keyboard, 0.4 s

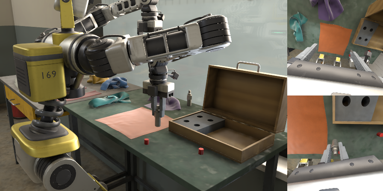R 51 353 971, 0 100 0, 78 0 -62, 23. L 24 138 1174, 0 100 0, 62 0 -78, 110. Base. Camera 1207, 0 28 96, 100 1 0

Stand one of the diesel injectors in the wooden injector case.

R> d59 r21 w16 e5 x23
